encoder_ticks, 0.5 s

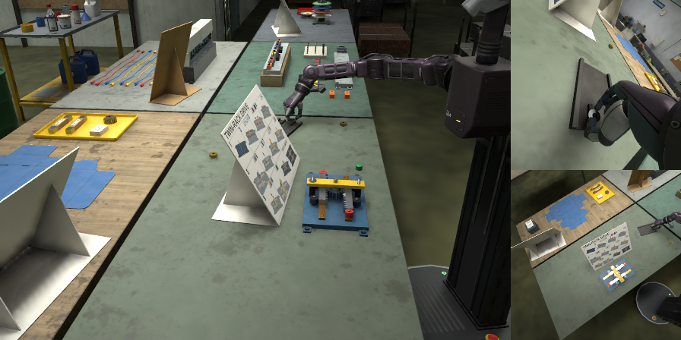R joints 68 65 -71 54 113 -56 -52, 549 -451 18, 2 1 -100, 87 50 3, 8, tips 15 24 91, 15 52 92, 6 37 53, -9 34 48, -18 34 44. Torso joints 648. Base. Camera 918 1327 739, -10 -88 -46, -99 13 -2
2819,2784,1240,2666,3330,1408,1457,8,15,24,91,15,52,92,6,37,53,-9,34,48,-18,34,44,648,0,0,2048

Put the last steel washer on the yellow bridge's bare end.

2949,2828,1202,2797,3281,1336,1587,0,15,29,88,16,45,88,6,38,53,-9,34,48,-18,35,43,647,0,0,2048
